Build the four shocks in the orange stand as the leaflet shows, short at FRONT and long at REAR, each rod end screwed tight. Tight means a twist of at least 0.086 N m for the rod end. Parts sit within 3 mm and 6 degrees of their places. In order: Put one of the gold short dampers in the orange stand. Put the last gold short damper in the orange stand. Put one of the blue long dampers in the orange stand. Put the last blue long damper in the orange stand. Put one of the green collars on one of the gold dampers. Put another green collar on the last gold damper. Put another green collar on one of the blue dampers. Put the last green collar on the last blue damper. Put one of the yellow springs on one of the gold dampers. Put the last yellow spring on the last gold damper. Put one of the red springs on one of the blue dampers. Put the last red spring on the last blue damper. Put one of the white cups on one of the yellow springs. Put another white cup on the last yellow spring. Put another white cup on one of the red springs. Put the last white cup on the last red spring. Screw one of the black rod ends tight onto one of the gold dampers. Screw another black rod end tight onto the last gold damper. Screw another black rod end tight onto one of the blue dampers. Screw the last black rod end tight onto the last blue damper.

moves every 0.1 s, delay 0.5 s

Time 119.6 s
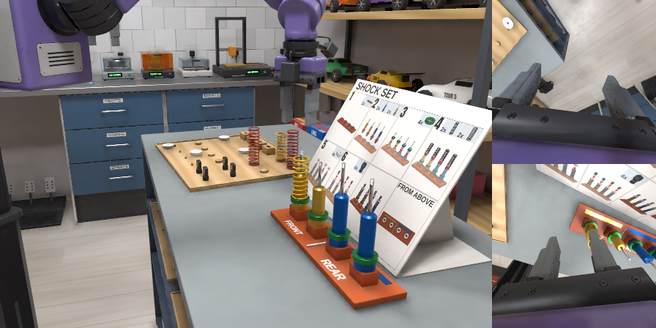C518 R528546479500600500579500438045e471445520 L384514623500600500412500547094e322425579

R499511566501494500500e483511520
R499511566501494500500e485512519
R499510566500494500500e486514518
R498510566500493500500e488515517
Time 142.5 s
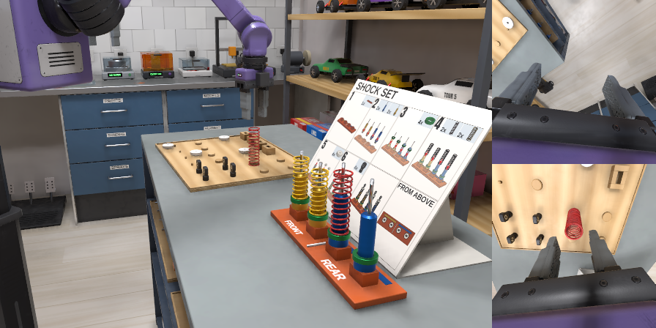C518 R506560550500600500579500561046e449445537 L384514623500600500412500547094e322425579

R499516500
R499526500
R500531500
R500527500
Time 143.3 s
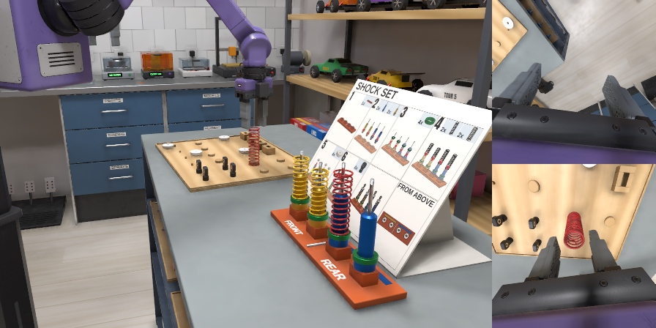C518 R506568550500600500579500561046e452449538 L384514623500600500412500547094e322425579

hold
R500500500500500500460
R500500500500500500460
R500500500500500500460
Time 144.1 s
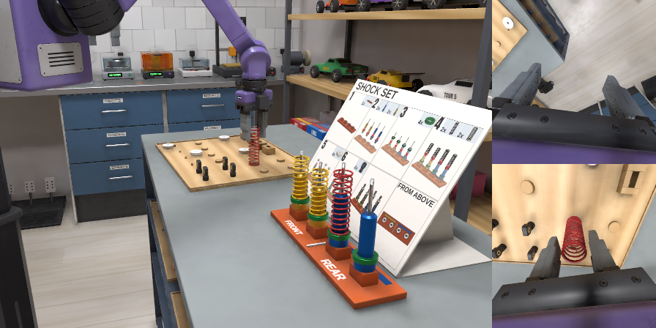C518 R506573550500600500579500561032e455452539 L384514623500600500412500547094e322425579

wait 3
R500491500
R500482500e490491500
R500469500
R499459499
R501448496500502500500
R503443489500503500500
R508450473499507500500
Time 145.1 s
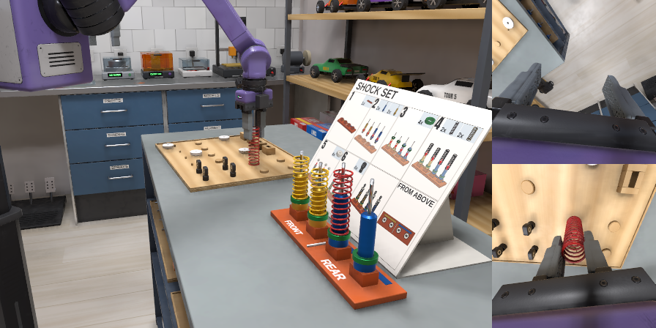C518 R506571550500600500579500561032e454451538 L384514623500600500412500547094e322425579

R512462457499511501500
R516475445500515501500
R518482440500516501500e511487481
R519485437500516500500e512490482
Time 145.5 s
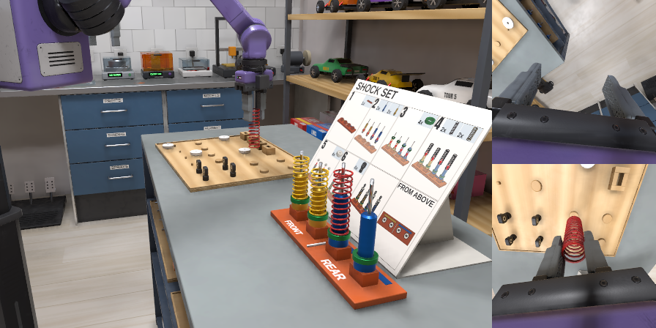C518 R506555549501600500580499560032e447441535 L384514623500600500412500547094e322425579

R519485437499517500500
R518485437499517500500
R517485437499517500500
R518486437499517500500
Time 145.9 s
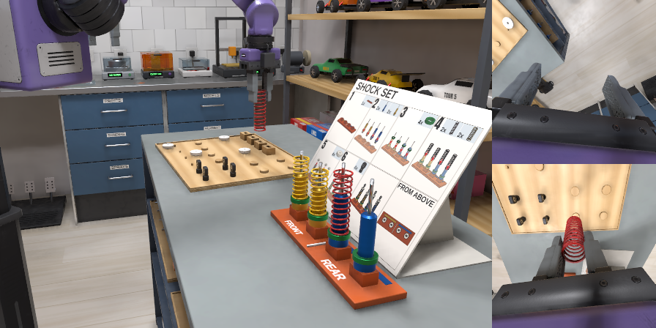C518 R511543532500600501588500547032e447434527 L384514623500600500412500547094e322425579

R518486437499517500500
R518486437499517500500
R518486437500516500500
R517486437500517500500
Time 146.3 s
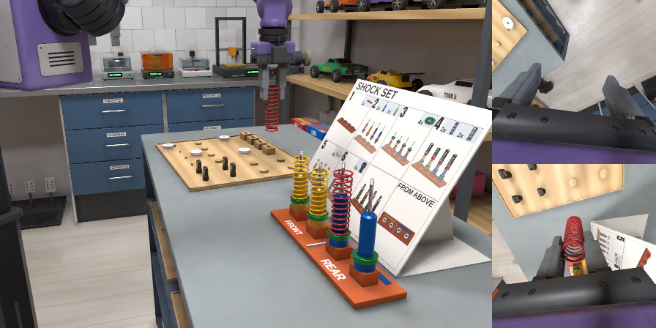C518 R518538511500600500596500528032e453431521 L384514623500600500412500547094e322425579

R517485437499517499500e521503477
R517485437499517499500e521505478
R517485437499517500500
R517485437500516500500
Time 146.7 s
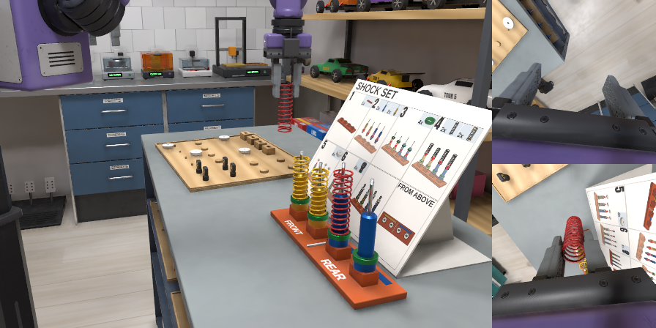C518 R524533489499600500600501508032e460430512 L384514623500600500412500547094e322425579

R516486437499517500500
R516486436499517499500
R516486436499517500500
R516485437500517500500
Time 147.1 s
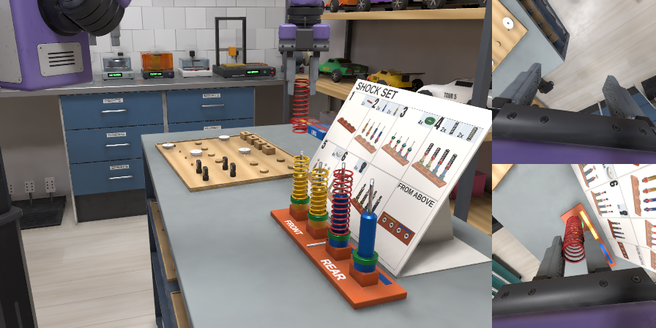C518 R530528467500600500599500488032e467431504 L384514623500600500412500547094e322425579

R516485437500517500500
R515485437499517499500
R515486437499516499500e517522458
R515486437499517499500e518529459
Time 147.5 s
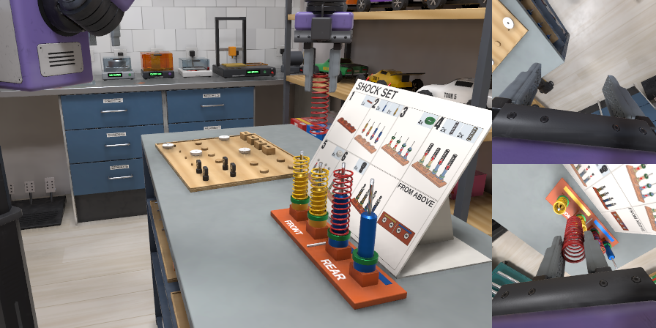C518 R536523445500600500595500468032e475434492 L384514623500600500412500547094e322425579

R515488438500516499500e519537458
R513504447500514500500e516541462
R510521460499510500500e515540470
R507531476499506500500e512533485
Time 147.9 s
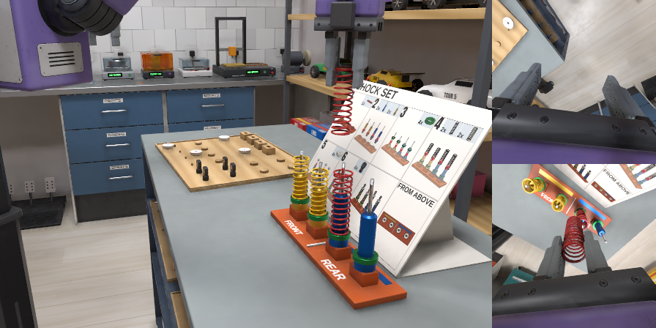C518 R541518423499600500586501449032e481440477 L384514623500600500412500547094e322425579

R504529489499503499500e509522496
R501519497
hold
R499502501
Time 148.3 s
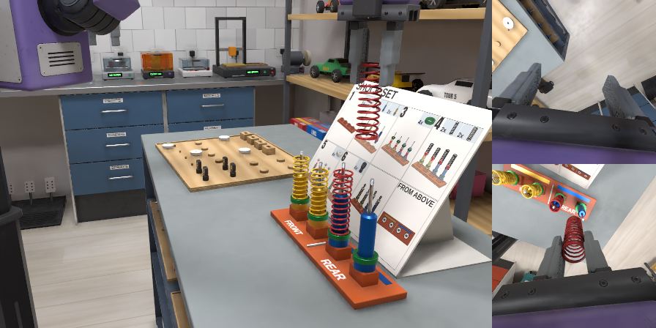C518 R546518404499600501576501435032e487454463 L384514623500600500412500547094e322425579

hold
hold
R500509501
R500519501
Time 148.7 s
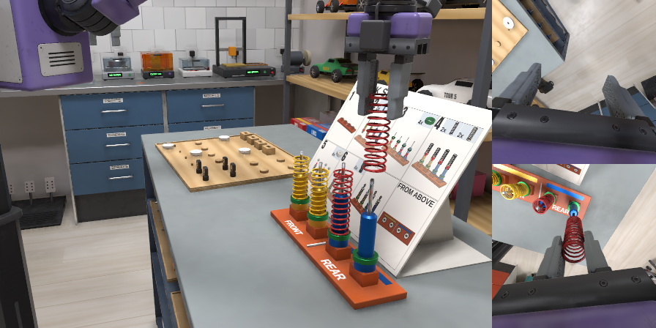C518 R547526401500600500574500433032e490459462 L384514623500600500412500547094e322425579

R499533501
R500541500
R500540500
R500534499
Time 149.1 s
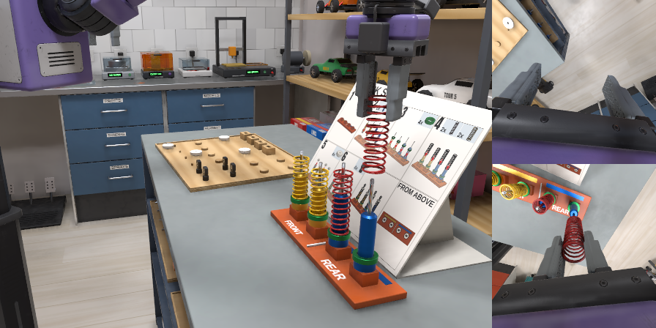C518 R547527401500600500574500433032e490459462 L384514623500600500412500547094e322425579

R500531500
R499532500
R499536501
R499537500
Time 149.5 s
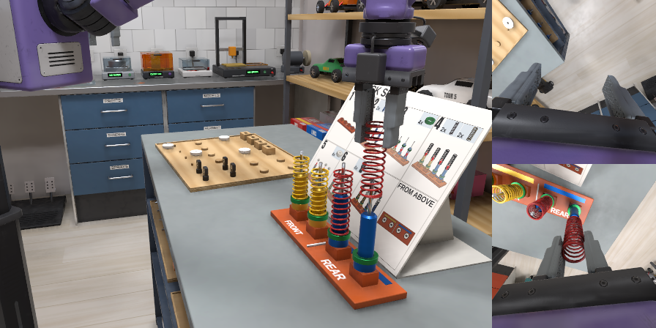C518 R546540402500600500574500433032e491464461 L384514623500600500412500547094e322425579

R500531500
R500521500
R500511500
hold
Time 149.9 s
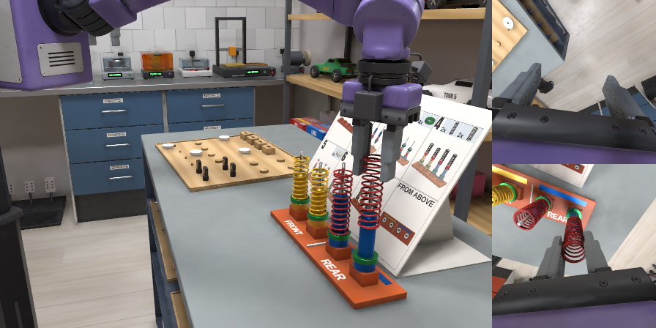C518 R546551402500600500574500433032e492469459 L384514623500600500412500547094e322425579

hold
hold
hold
R500500500500500500514
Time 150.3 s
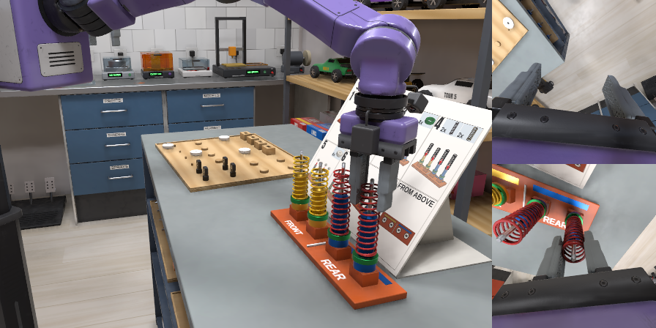C518 R547560401500600500575500433032e492473457 L384514623500600500412500547094e322425579

hold
hold
hold
hold
hold
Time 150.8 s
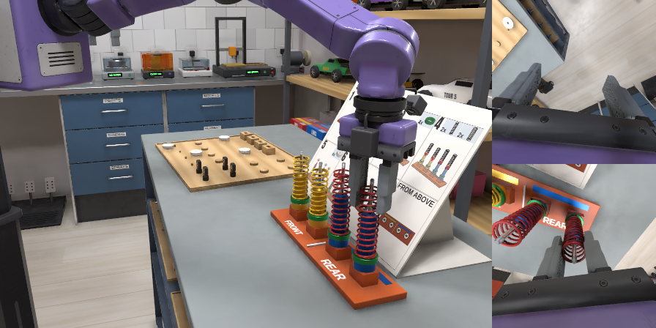C518 R546560402500600500574500433032e492473457 L384514623500600500412500547094e322425579

R500489500
R500476500
R500457501
R498445504500499500500
R495448518500493500500
R490462535500486500500
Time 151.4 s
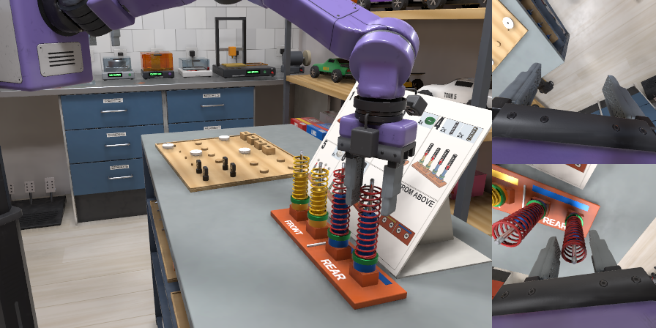C518 R546560402500600500574500433046e492473458 L384514623500600500412500547094e322425579

R486483552500480500500e495463549
R483499562500476501500e493468553
R482510567500474501500e491474553
R482513569500473501500
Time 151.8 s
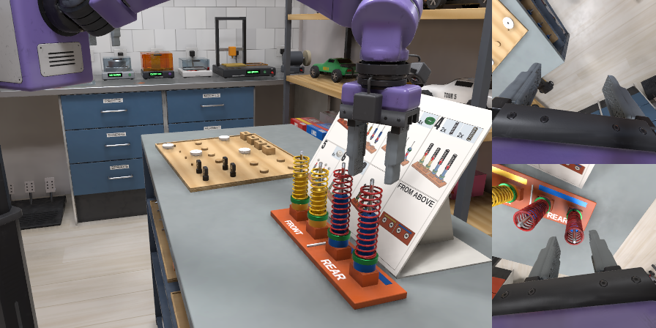C518 R546544403500600500576500435046e492464463 L384514623500600500412500547094e322425579

R481514568500473501500
R481514568501473501500
R481514568501473501500
R481514568500473501500
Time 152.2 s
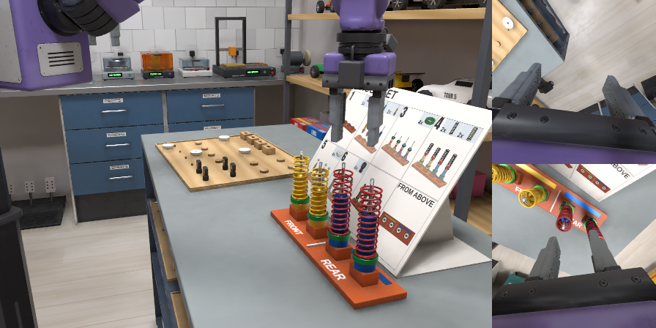C518 R541540422501600500590499456046e489452480 L384514623500600500412500547094e322425579

R482513568500473501500e480489537
R482513568500473501500
R482513567500474501500
R481513567500474501504
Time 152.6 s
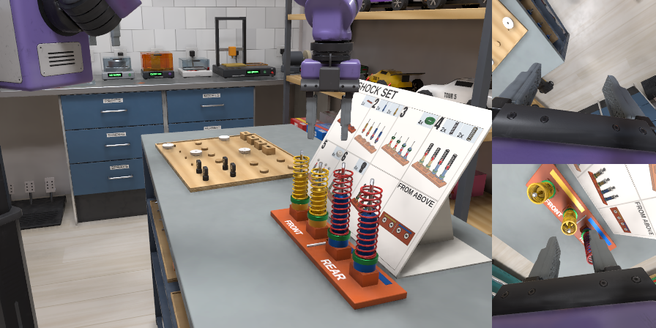C518 R535545445501600500599499487046e484445495 L384514623500600500412500547094e322425579

R481513566501474500500
R482513567501473500500
R482512567501473500500e479498526
R482512567500474501500
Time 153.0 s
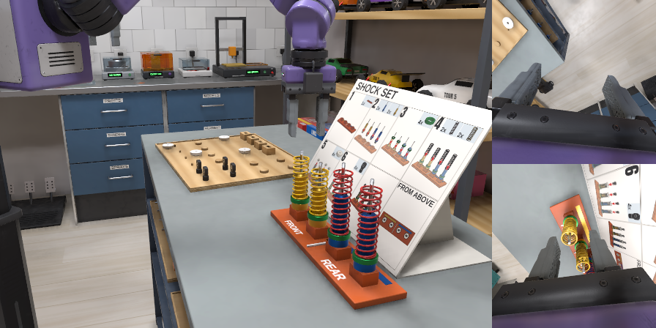C518 R529550469500600499598500519046e476441507 L384514623500600500412500547094e322425579

R482513567500474500500
R482513567500474500500
R482513566501474500500
R482512566501474501500
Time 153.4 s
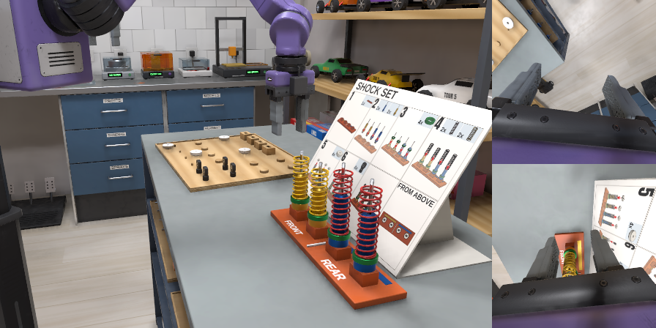C518 R523554492500600500587500549050e469439516 L384514623500600500412500547094e322425579

R482513566501474501500
R483513567501473500500e482513524
R483513568501474500500
R482513567500474500500
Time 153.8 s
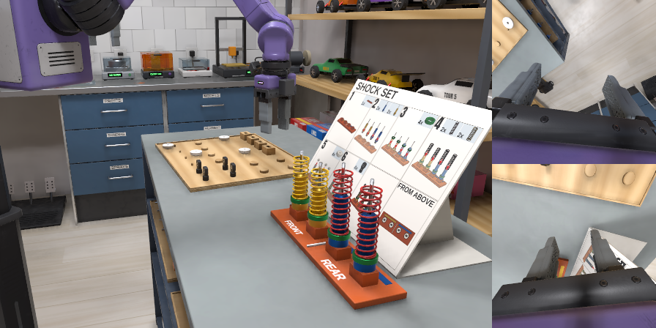C518 R516559515500600499568500574050e461440525 L384514623500600500412500547094e322425579

R482512567500474500500
R482512567501474500500
R482512567501474500500
R483515565501474500500
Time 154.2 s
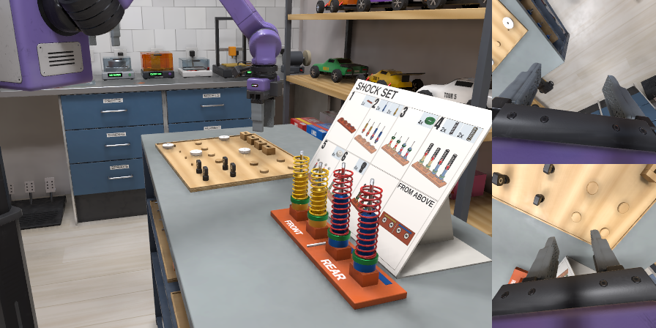C518 R510563538500600500541500591050e455445533 L384514623500600500412500547094e322425579

R485525555501478500500
R489535541501483500500
R494539524
R498535510
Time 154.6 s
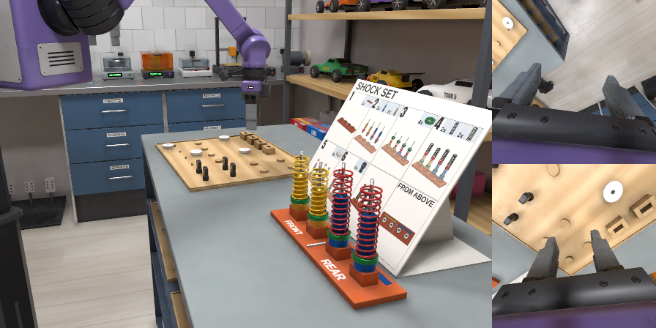C518 R504568562500600499511501599050e450451541 L384514623500600500412500547094e322425579

R500522502501499500500e503518505
R501510499e500509503
Re499503501
R500500500
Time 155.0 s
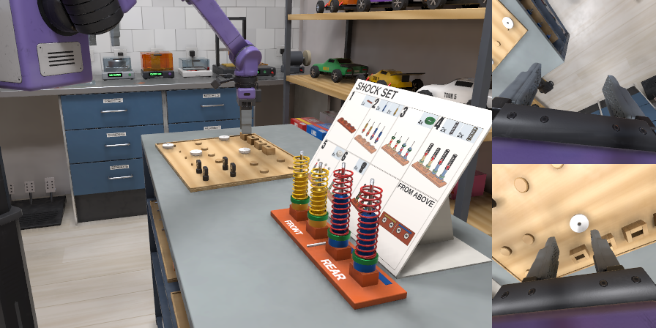C518 R499578578500600499488501599050e450463546 L384514623500600500412500547094e322425579

hold
R500501500
R500505500
R499510500
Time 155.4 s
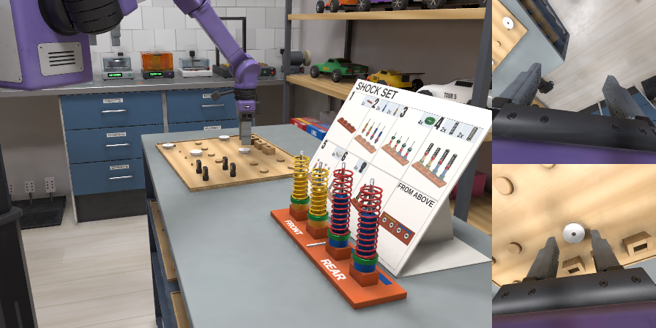C518 R500583578500600500487500599050e451467547 L384514623500600500412500547094e322424579

R498515500
R499518499
R499517499
R500514499
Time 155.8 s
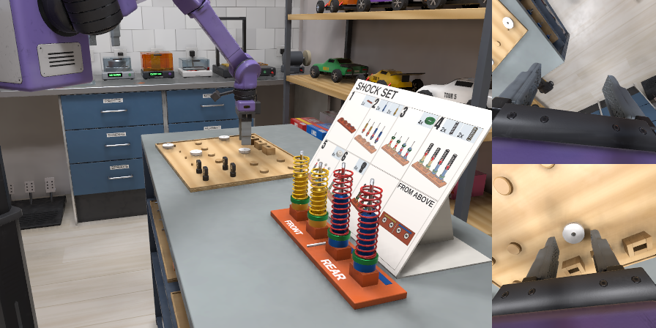C518 R499584578500600500487500599050e451468547 L384514623500600500412500547094e322425579

hold
hold
hold
R500500500500500500460
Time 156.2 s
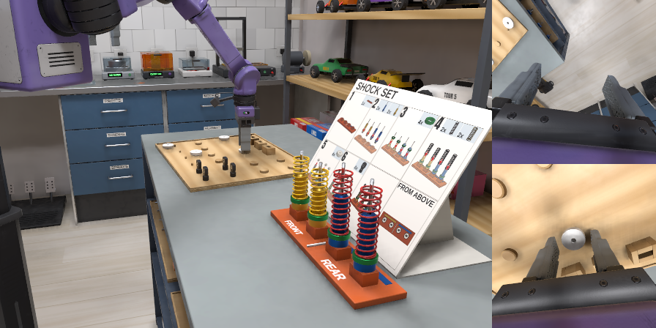C518 R499590578500600500487500599050e452472548 L384514623500600500412500547094e322425579

R500500500500500500460
R500500500500500500460
R500500500500500500490
R500500500500500500490
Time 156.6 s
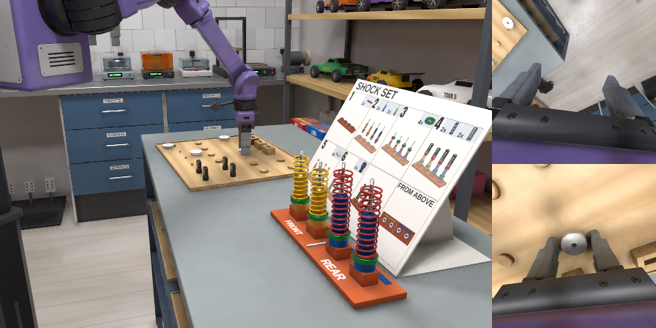C518 R499592578500600500487500599050e453473548 L384514623500600500412500547094e322425579

R500500500500500500490
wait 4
R500491500
R501481498
R504469488
R507462474
R512464457499501500500
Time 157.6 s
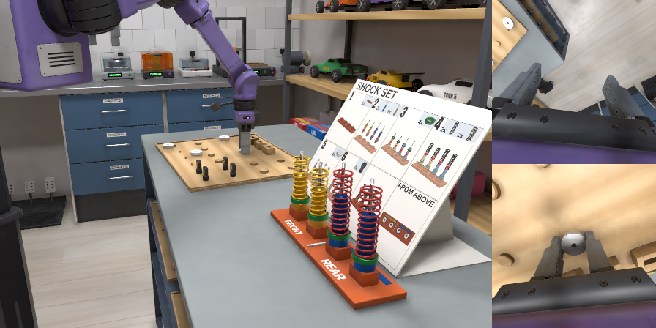C518 R499592578500600500487500599036e453473548 L384514623500600500412500547094e322425579

R515469445
R517475438499502500500
R518477436e515469475
R517478436e515471473
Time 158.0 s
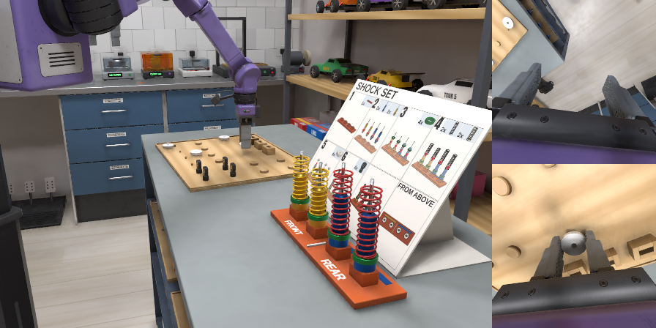C518 R500583575500600501487499599036e452465546 L384514623500600500412500547094e322425579

R517477435499501501500e515473471
R516477435e515475469
R516477435e514476468
R516477436500501500500e512478468
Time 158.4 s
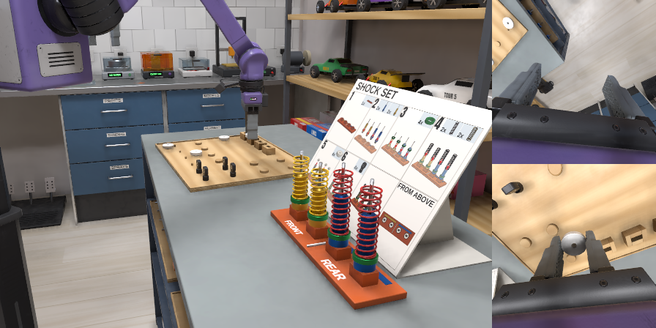C518 R506573556501600500489500599036e457452538 L384514623500600500412500547094e322425579

R516477436500502500500e511480467
R515478436
R515478435
R514477435499501500500
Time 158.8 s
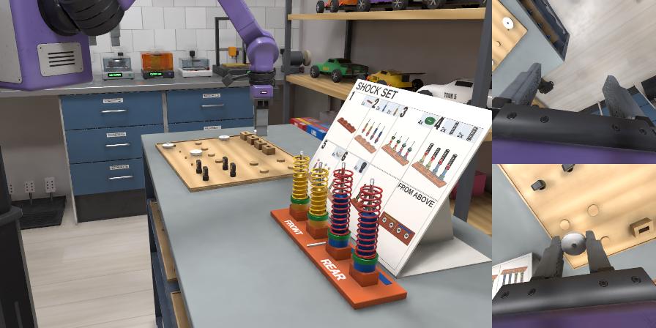C518 R512565533500600500490500599036e462443527 L384514623500600500412500547094e322425579

R514477435
R514477435499501500500
R513477435499501500500
R513477435499502500500
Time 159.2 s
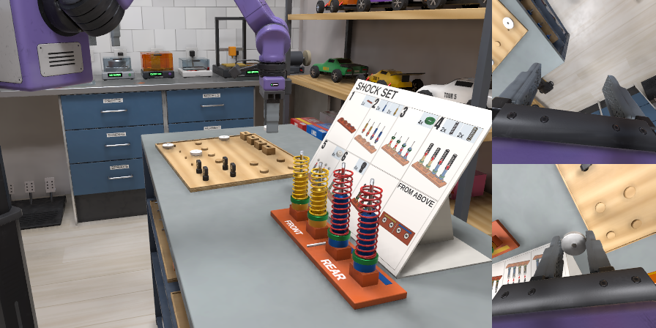C518 R517557511500600501491499600036e466436515 L384514623500600500412500547094e322425579

R513477435e506495473
R513479435e507498473
R512482438e508500473
R509495453500501500500
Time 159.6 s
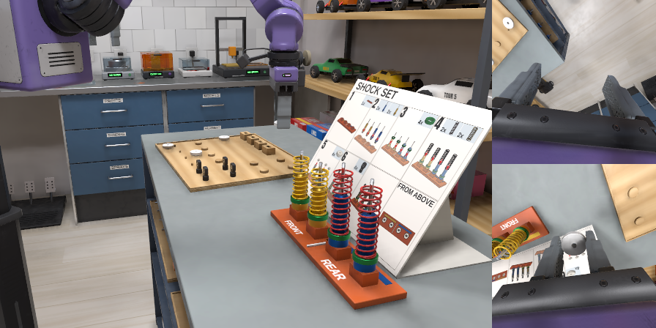C518 R522549489500600501492499600036e468431503 L384514623500600500412500547094e322425579

R506507469
R503512486
hold
hold
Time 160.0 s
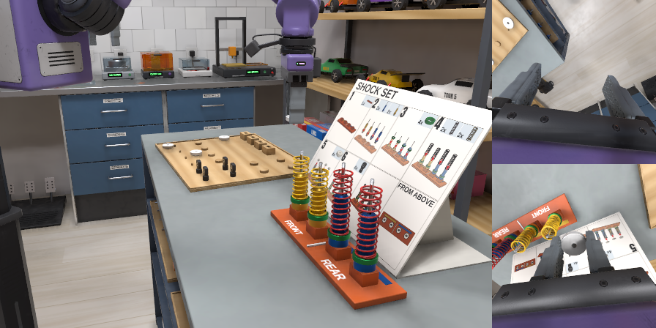C518 R527542467500600500494500600036e470430493 L384514623500600500412500547094e322425579

hold
hold
hold
hold
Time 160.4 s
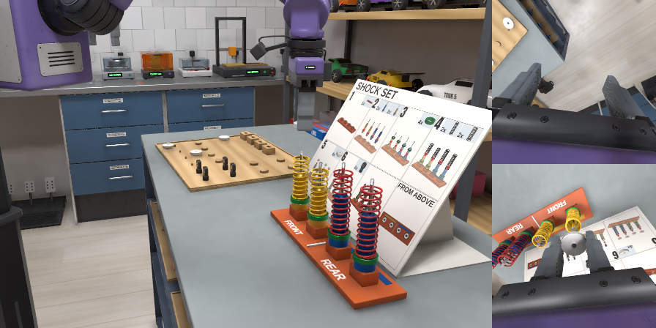C518 R528544459500600501495499600036e474432488 L384514623500600500412500547094e322425579

R499507500
R499514499
R498522499
R500525499
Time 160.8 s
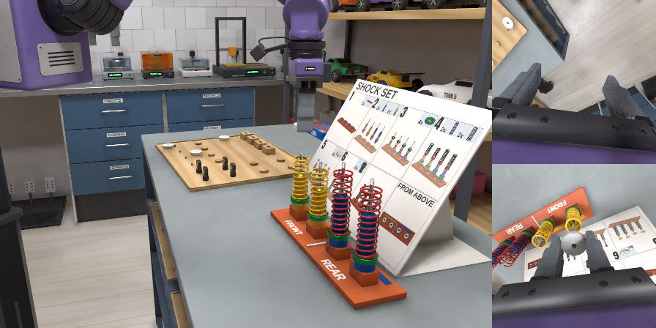C518 R528544459500600500495500600036e474432488 L384514623500600500412500547094e322425579

R500522500
R500517500
R500514500
R499514500
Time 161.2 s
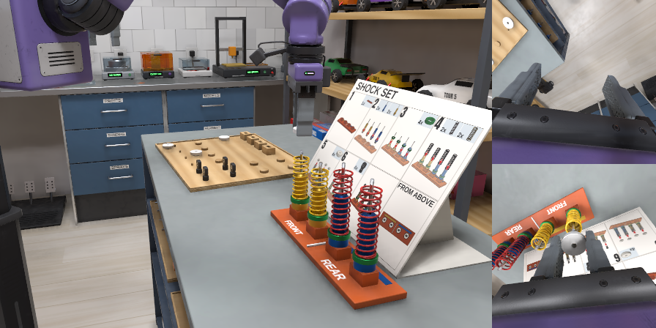C518 R528548459500600500495500600036e476434487 L384514623500600500412500547094e322425579

R500513500
R500511500
R500507500
hold
